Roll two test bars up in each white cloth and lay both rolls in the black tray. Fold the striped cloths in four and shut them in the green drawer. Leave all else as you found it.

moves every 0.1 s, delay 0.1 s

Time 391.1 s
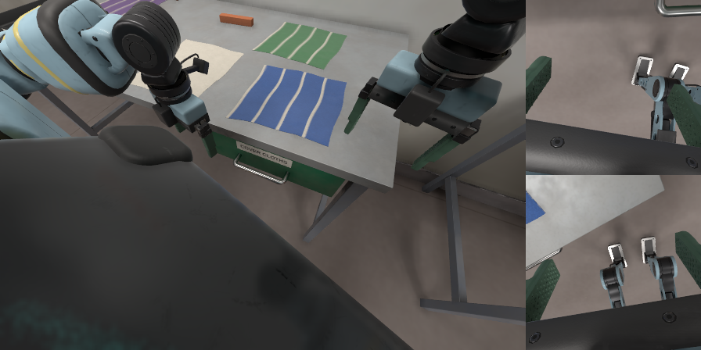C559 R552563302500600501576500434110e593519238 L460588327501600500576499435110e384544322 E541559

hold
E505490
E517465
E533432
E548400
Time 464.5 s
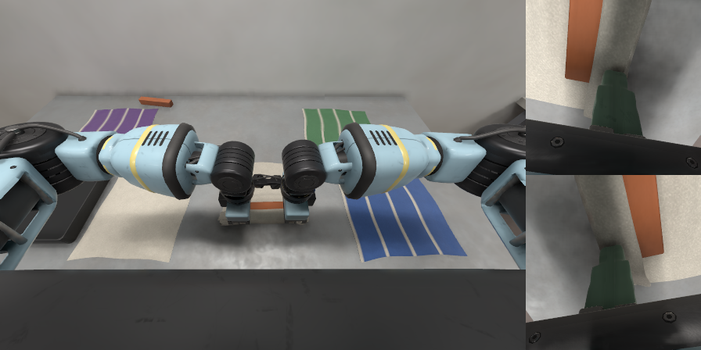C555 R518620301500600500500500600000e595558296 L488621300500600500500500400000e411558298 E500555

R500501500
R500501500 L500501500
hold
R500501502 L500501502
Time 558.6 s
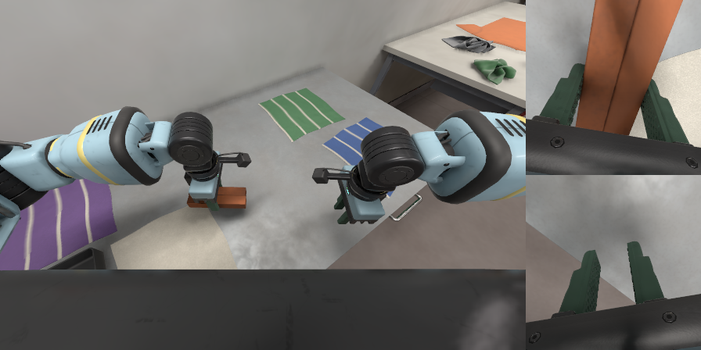C555 R548609296500600500500500600027e623544279 L470613309500600500499500400051e395560290 E500555

B499500503
B498500506
B497500508
B496500510
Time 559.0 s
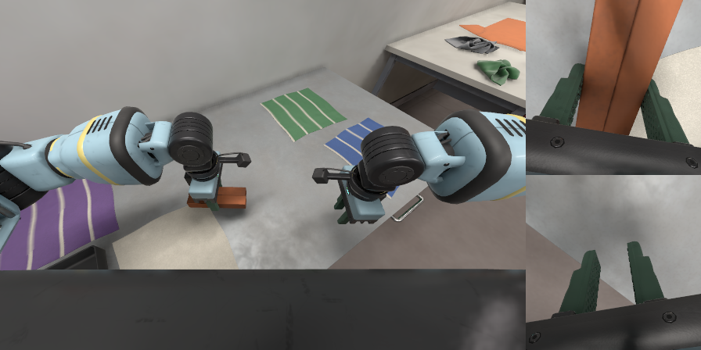C555 R548609296500600500500500600027e623544278 L470613309500600500499500400051e395560291 E500555

B496500512
B495500514
B495500516
B494500517
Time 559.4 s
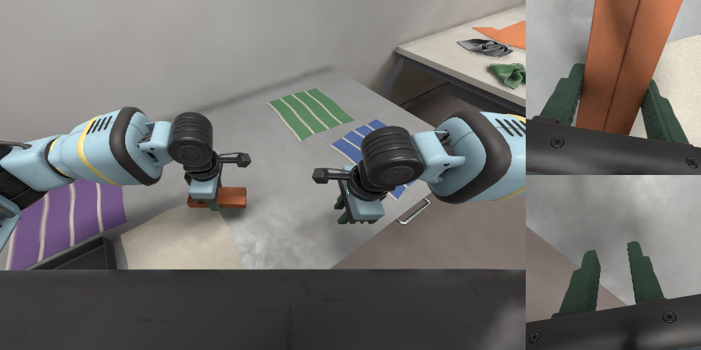C555 R548609296500600500500500600027e623544278 L470613309500600500499500400051e396560291 E500555

B494500517
B494501516
B495501516
B495500515
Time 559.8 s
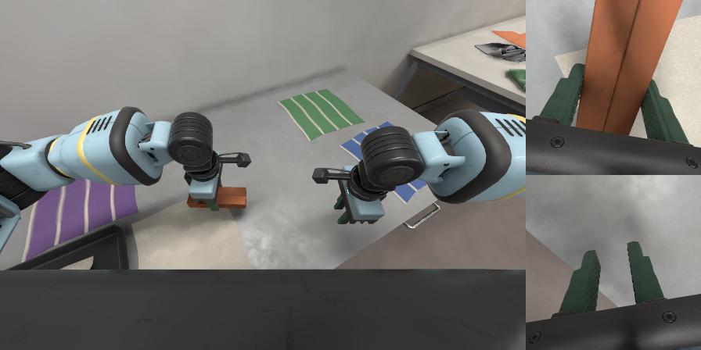C555 R548609296500600500500500600027e623544278 L470613309500600500499500400051e396561291 E500555

B495500513
B496500511
B497500510
B498500508
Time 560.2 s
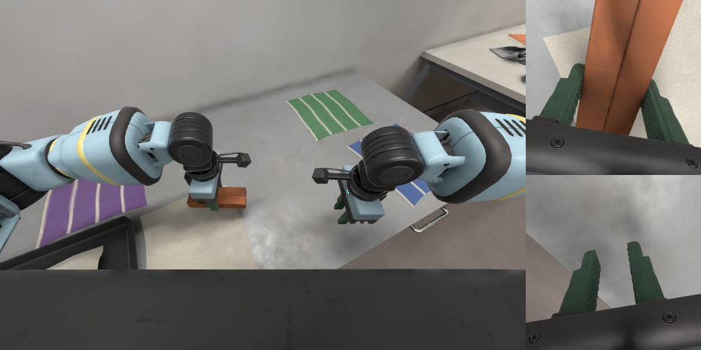C555 R548609296500600500500500600027e623544279 L470613309500600500499500400051e395561291 E500555

B498500505
hold
B500500501
B499500503
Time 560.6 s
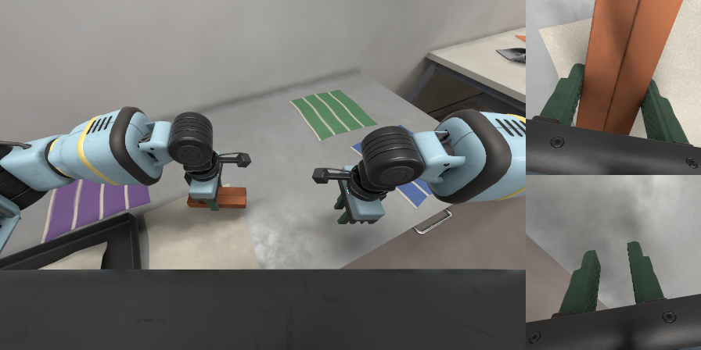C555 R548609296500600500500500600027e623544279 L470613309500600500499500400051e395561291 E500555

B498500506
B497500509
B496500511
B495500513
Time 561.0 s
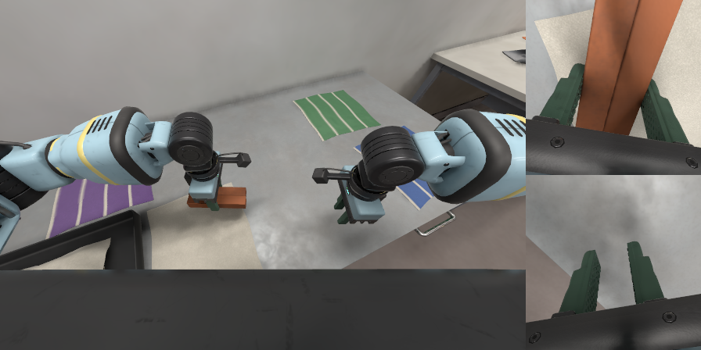C555 R548609296500600500500500600027e623544278 L470613309500600500499500400051e395561291 E500555

B495500514
B495500516
B495500516
B494500517
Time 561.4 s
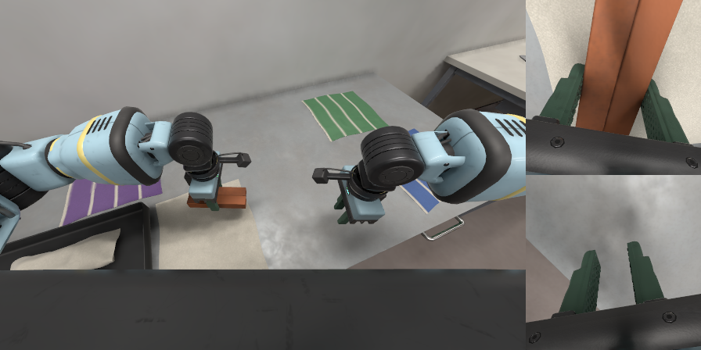C555 R548609296500600500500500600027e624544278 L470613309500600500499500400051e396561291 E500555

B494500516
B494500516
B495501515
B496501513
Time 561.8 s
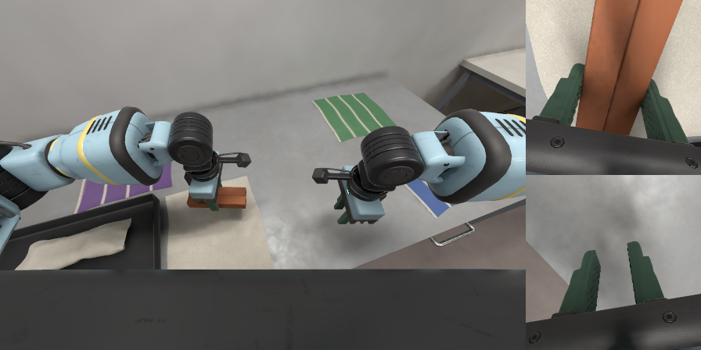C555 R548609296500600500500500600027e623544278 L470613309500600500499500400051e396561291 E500555

B496500511
B497500509
B498500507
B499500504
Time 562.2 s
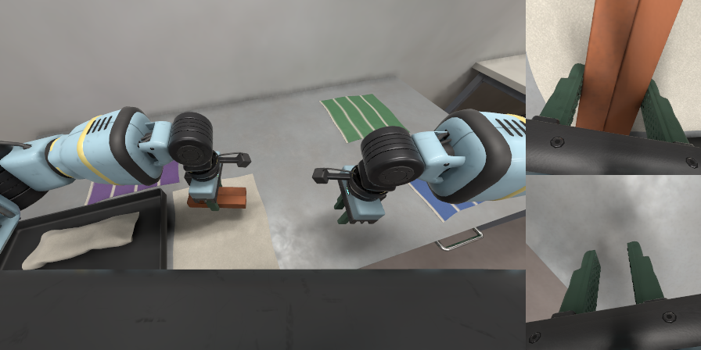C555 R548609296500600500500500600027e623544279 L470613309500600500499500400051e395561291 E500555

hold
B499500502
B498500504
B498500507
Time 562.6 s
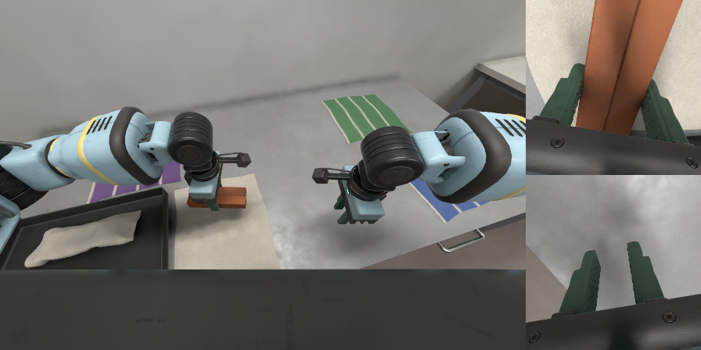C555 R548609296500600500500500600027e623544278 L470613309500600500499500400051e395560291 E500555

B497500509
B496500511
B495500513
B495500515
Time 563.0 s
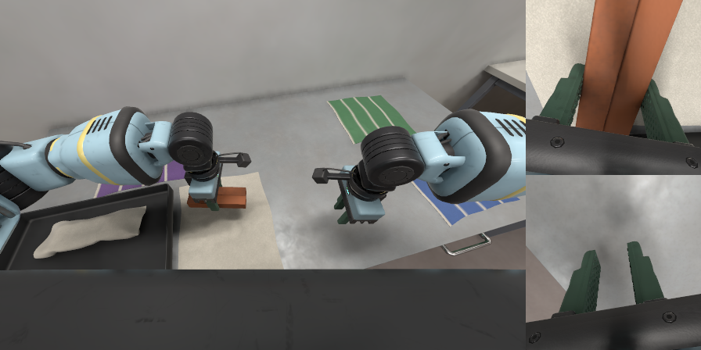C555 R548609296500600500500500600027e623544278 L470613309500600500499500400051e396560291 E500555

B495500516
B494500516
B494500516
B494500516
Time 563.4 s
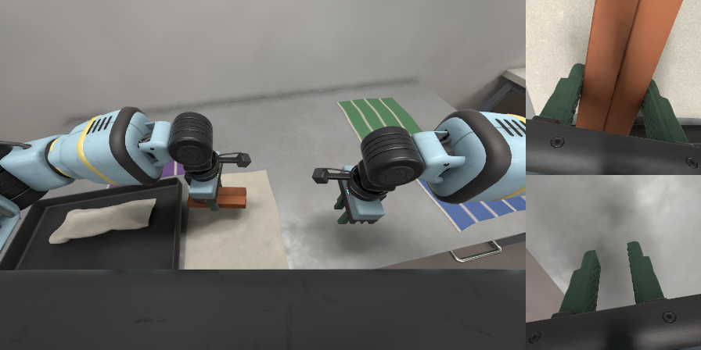C555 R548609296500600500500500600027e623544278 L470613309500600500499500400051e396560291 E500555

B495500516
B495500515
B496500513
B496501511
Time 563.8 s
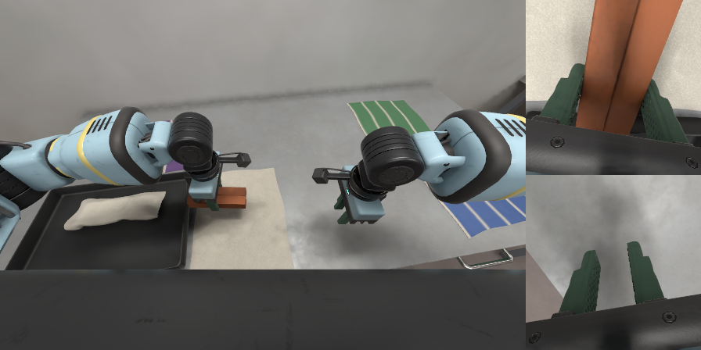C555 R548609296500600500500500600027e623544278 L470613309500600500499500400051e396560291 E500555

B497501509
B498500506
B499500504
hold
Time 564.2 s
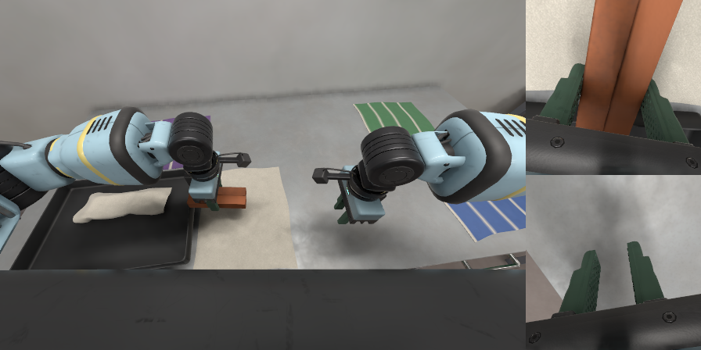C555 R549609296500600500500500600027e623544279 L470613309500600500499500400051e395561291 E500555

B499500502
B498500504
B497500508
B496500511
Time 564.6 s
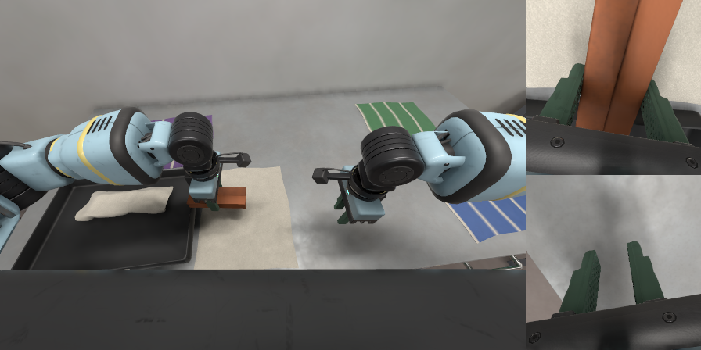C555 R548609296500600500500500600027e623544278 L470613309500600500499500400051e395560291 E500555

B496500513
B495500514
B495500515
B494500516
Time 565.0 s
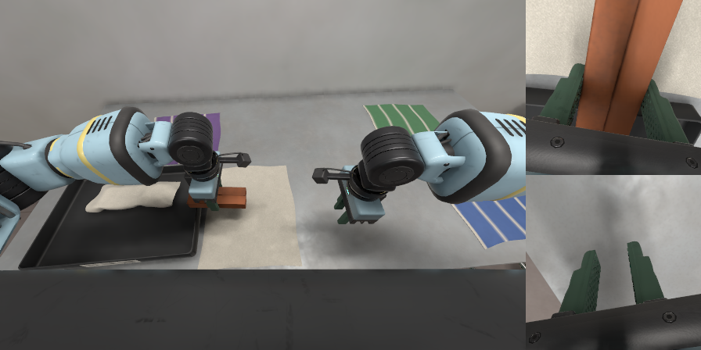C555 R548609296500600500500500600027e623544278 L470613309500600500499500400051e396560291 E500555

B494500516
B495500516
B495500515
B496500513
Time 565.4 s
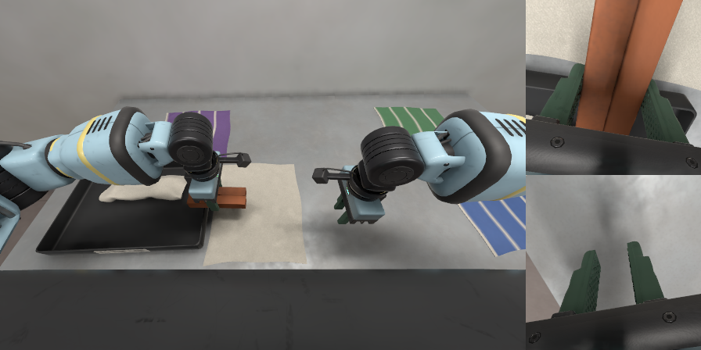C555 R548609296500600500500500600027e623544278 L470613309500600500499500400051e396561291 E500555

B496500511
B497500509
B498500506
hold
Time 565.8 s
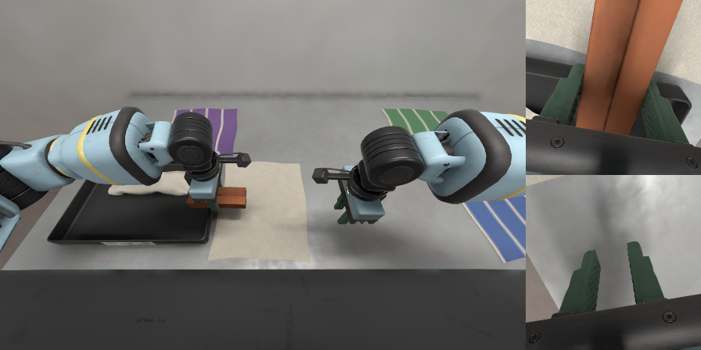C555 R548609296500600500500500600027e623544279 L470613309500600500499500400051e395561291 E500555

hold
L500500500
hold
R499500499 L502500499
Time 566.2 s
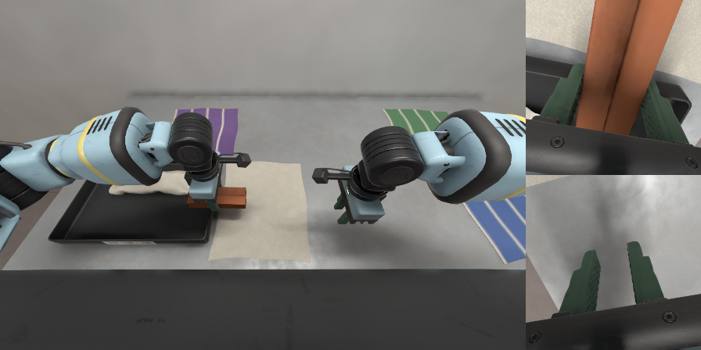C555 R548609296500600500500500600027e623544279 L470613309500600500499500400051e395561290 E500555

R498501497 L506499499
R496503495 L513500498
R493505491 L523500497
R490507488 L532501495
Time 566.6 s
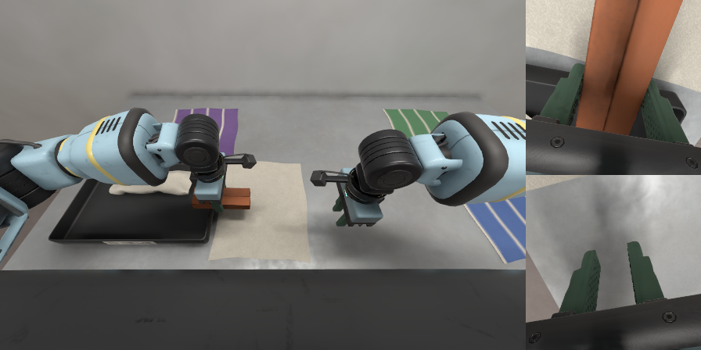C555 R547610295500600500500500600027e622544279 L474614309500600500499500400051e398561292 E500555

R489508485500501500500 L539502494
R487509483 L541503494
R487509483 L538505495
R488508485 L532508496
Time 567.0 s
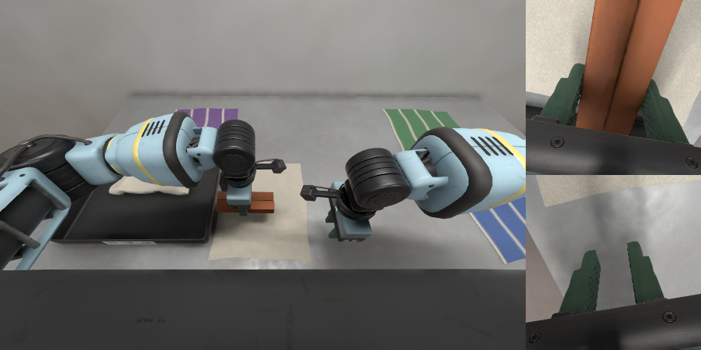C555 R542614288500600500501500600027e619547283 L490615306500600500499500400051e412564297 E500555

R490507486 L524511497
R491506488 L516513498
R493506491 L509514499
R495505493 L504514500e504504499
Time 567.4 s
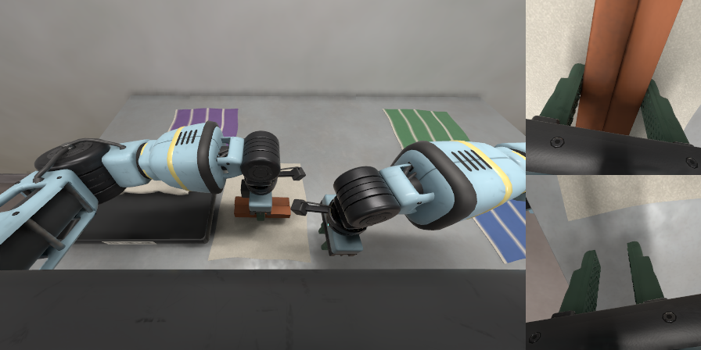C555 R537617283500600500501500600027e614551286 L500621305500600500499500400051e423567299 E500555

R497503496 L502512500e501502499
R498502497 L500509500
R498502498 L500506500
L500503500
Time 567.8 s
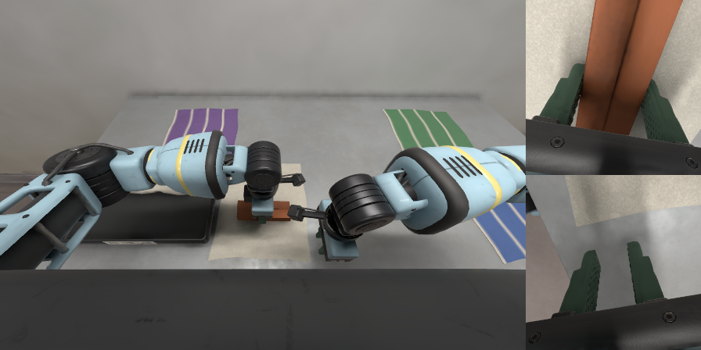C555 R536618281500600500501500600027e612552287 L500626305500600500499500400051e424570298 E500555

hold
hold
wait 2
L500500500
L500501500
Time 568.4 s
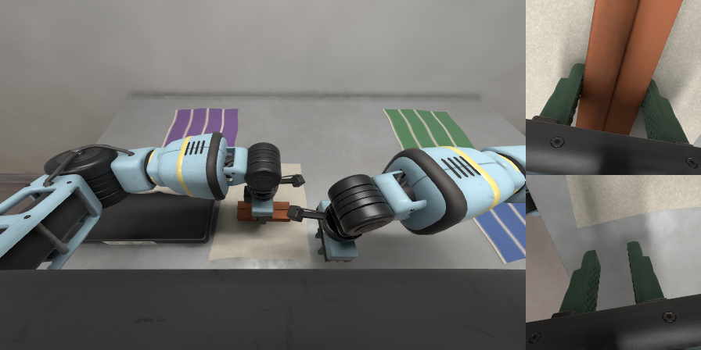C555 R536618281500600500501500600027e612553287 L500627305500600500499500400051e424570298 E500555

L500501500
L500501500
L500501500
L500501500
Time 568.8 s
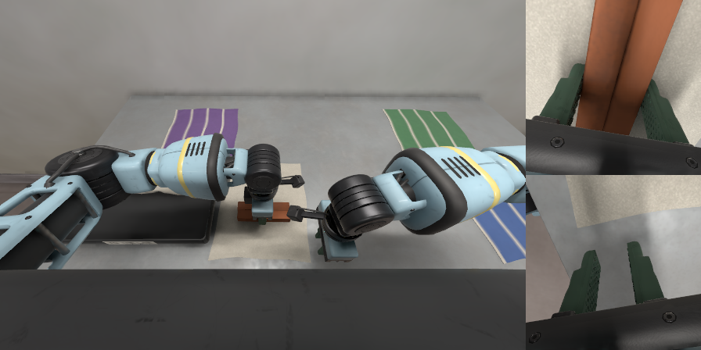C555 R536618281500600500501500600027e612553287 L500628305500600500499500400051e424571298 E500555

L500501500
L500502500
L500503500
L500500500500500500500
L500500500500500501500
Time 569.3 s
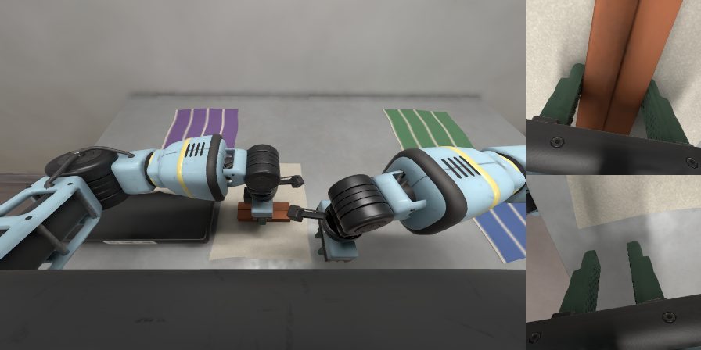C555 R536618281500600500501500600027e612553287 L501628305501600500499500400051e423571298 E500555

hold
hold
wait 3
L499500500500500501515
hold
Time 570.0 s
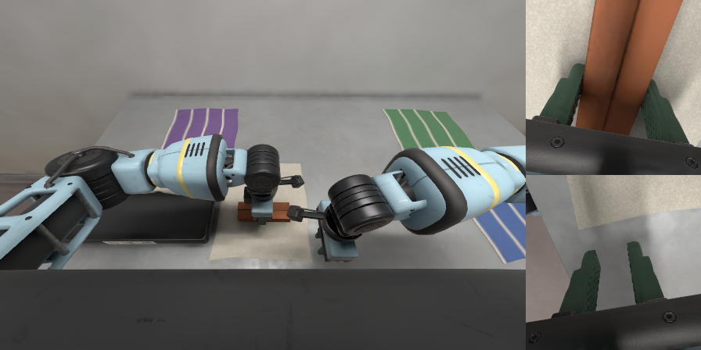C555 R536618281500600500501500600027e612553287 L501628305501600500499500400051e424571298 E500555

hold
hold
hold
hold
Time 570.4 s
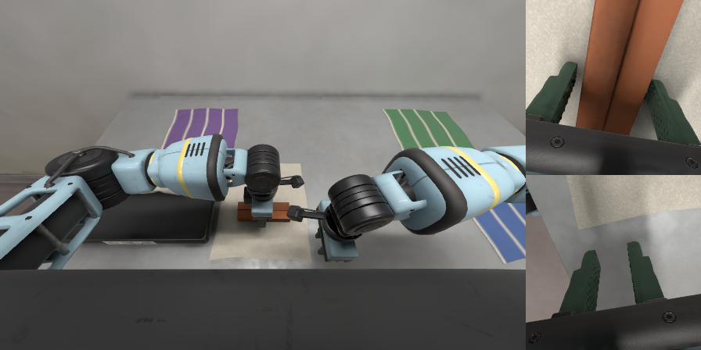C555 R536618281500600500501500600027e612553287 L500628305500600500499500400066e424571298 E500555

L500498500
R499501500 L500495500
R497501499 L500490500
R496502498 L500487499500500500497
R494502498 L497486496
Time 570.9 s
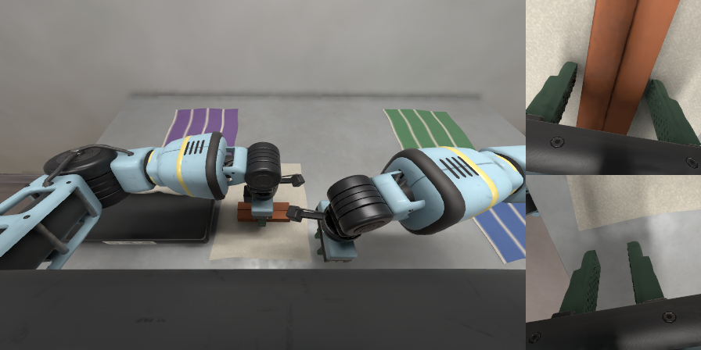C555 R535619281500600500501500600027e612553288 L500626305500600500498500400066e424570298 E500555

R493502498 L492486493500499500492
R492502498500501500500 L484488487
R491503498500502500500 L478492480500499500489
R489503497500502500500 L472496474500498500500
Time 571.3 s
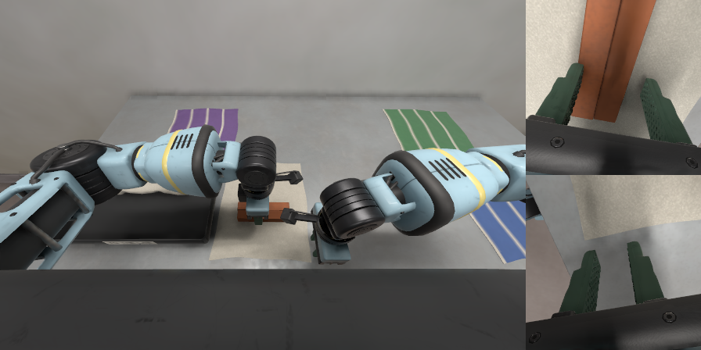C555 R532620280500600500502500600027e608554290 L497620302500600500499500400055e420568298 E500555

R489503497500502500500 L468498471500498500490
R489503497500502500500 L467500471499498500500
R489504498500502500500 L469501472499498501495
R491504498 L474504474
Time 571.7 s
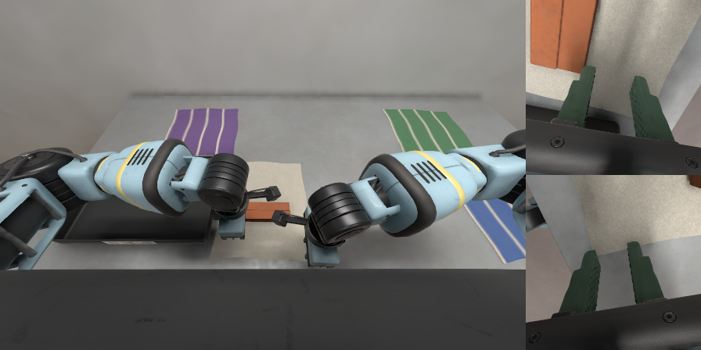C555 R528621279500600500505500600027e603557292 L484619290501600500502500400034e407569294 E500555

R493504498500501500500 L479507478500499500500
R495504498 L486510484
R497504498 L491511489e492503494
R499503499 L496509494
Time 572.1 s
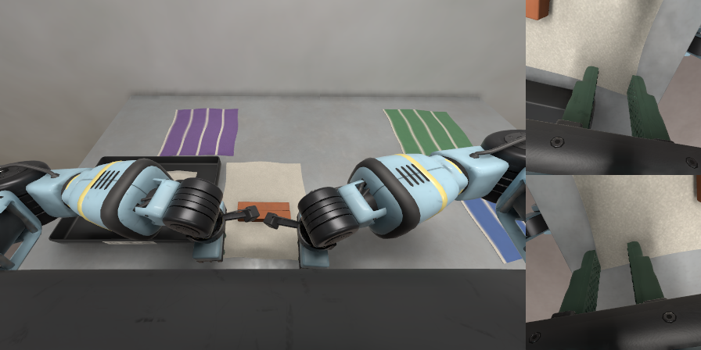C555 R524623278500600500506500600027e600559294 L474622281500600500504500400029e398571289 E500555

R499502500 L498506497
L499503498
hold
hold
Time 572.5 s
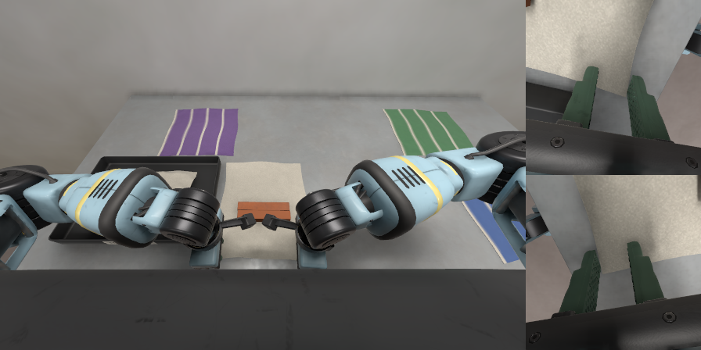C555 R524624278500600500507500600027e599559294 L473624279500600500504500400029e396571287 E500555

hold
R501501500 L501501500500499500500
R500503500500501500500 L501503501
R500505500 L501505501500498500500
R500506500500502500500 L500506500500497500500
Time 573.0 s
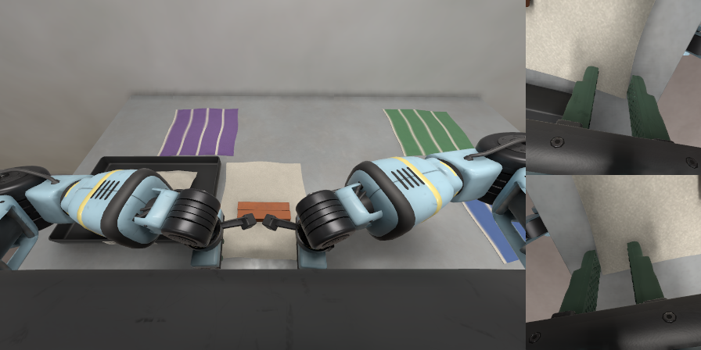C555 R524625278500600500507500600027e599560294 L473625279500600500505500400029e396572287 E500555

R501506500 L501507500500497500500
R500506500500502500500 L501507500500497500500
R500505500 L501505500500497500500
R500503500 L500504500
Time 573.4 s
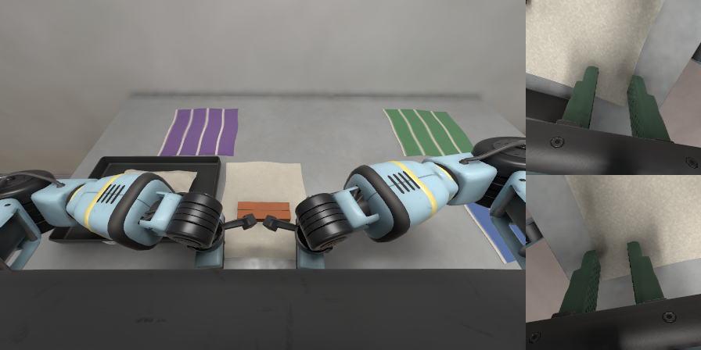C555 R524627278500600500510500599027e599561293 L473628279500600500510500400029e397574287 E500555

hold
hold
hold
R500501500
R500502500 L500501500
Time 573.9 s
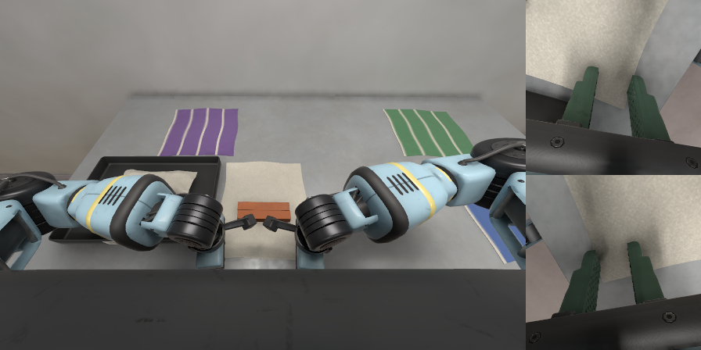C555 R524628278500600500510500599027e599562293 L473629279500600500511500401029e397574286 E500555

R500503500 L500502500
R500503500 L500503500
L500504500500500500497
L500503500
L500503500500500500490
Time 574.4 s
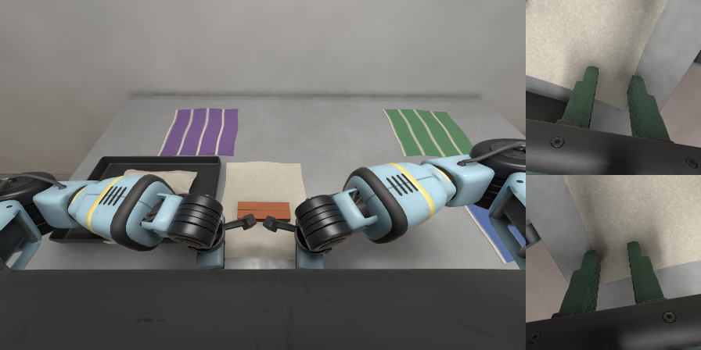C555 R524628278500600500510500599027e599562293 L474629279500600500511500401028e397574286 E500555

hold
R500503500500500500494 L500502501500500500504
R500503501
R500502501499500500496 L500502501500500501494
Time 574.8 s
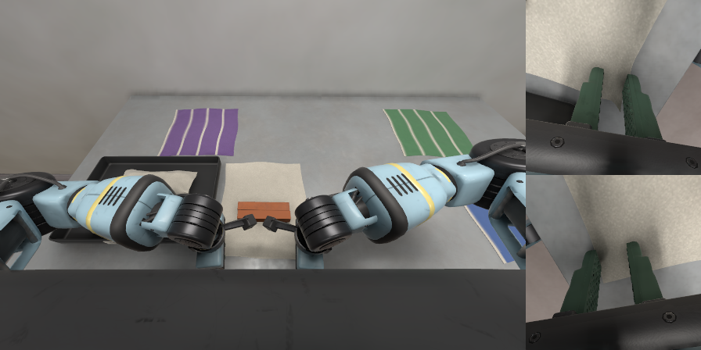C555 R524628278500600501510499599022e599562293 L474629279500600500511500401023e397574286 E500555

L500503502
R501503501500500500494 L500502502500499500493
R500503502 L499502502
R500502502499500500496 L499502502500500500497
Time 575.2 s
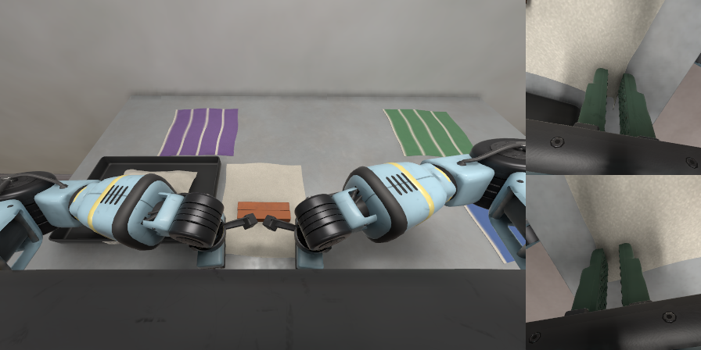C555 R524628278500600501510499599013e599562293 L474629279500600500511500401013e397574286 E500555

L500503502
R501503501500500500497 L500503502500500500497
R501503501 L499502502
R501502501 L499503502
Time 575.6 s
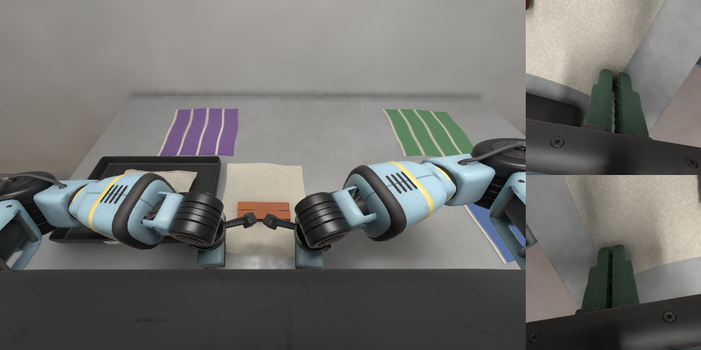C555 R524628279499600500510500599001e599562293 L474629280501600500511500401005e397574286 E500555

R501502502 L499503502
hold
R500503501
hold
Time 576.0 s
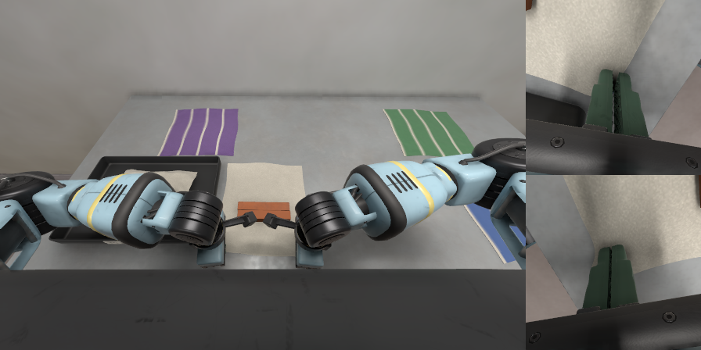C555 R524628280500600500510500599000e599562293 L474629280501600500511500401005e397574286 E500555

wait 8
R500500500
R500500500500500500506
R500499501
R500498500500500500512
L500502501
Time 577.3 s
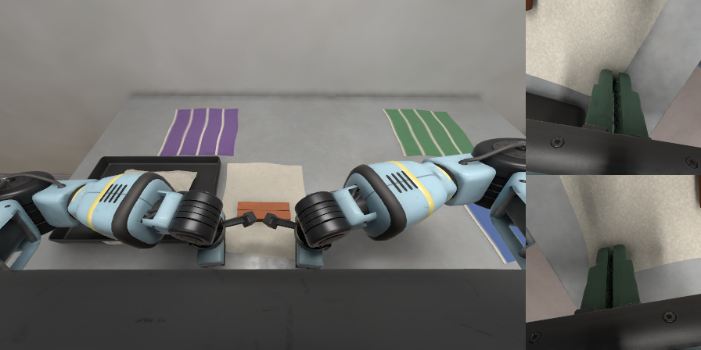C555 R524628279500600500510500599003e599562293 L474629280501600500511500401005e396574286 E500555

R499499499500500500514
L499503501500500501495
hold
R500500500
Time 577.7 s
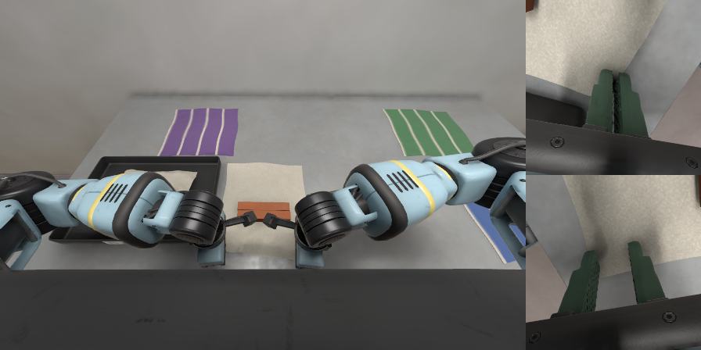C555 R524627279500600500510500599029e599562293 L474629281500600500511500401002e397574286 E500555

R500500500500500500506
hold
R500500500
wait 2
R500500499
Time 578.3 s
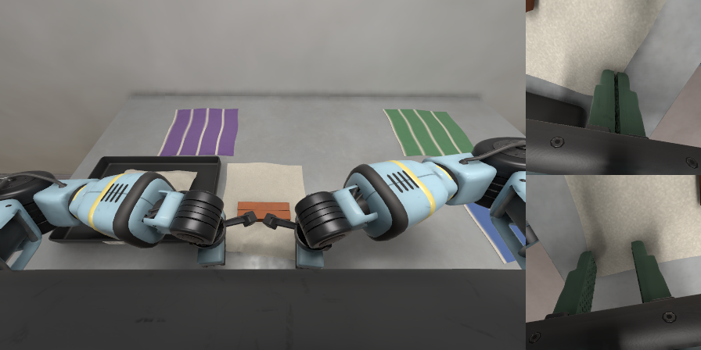C555 R524627279500600500510500599035e599562293 L474629281500600500511500401001e397574287 E500555

R500501499
R500502498
R500502498
R500501498
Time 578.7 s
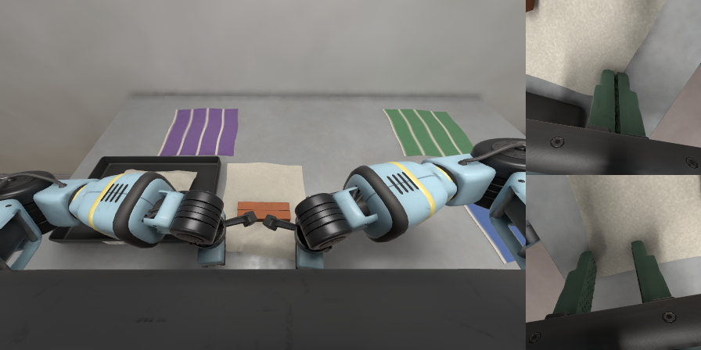C555 R524628278500600500510500599035e599562293 L474629281500600500511500401001e397574287 E500555

hold
R500500499
hold
hold
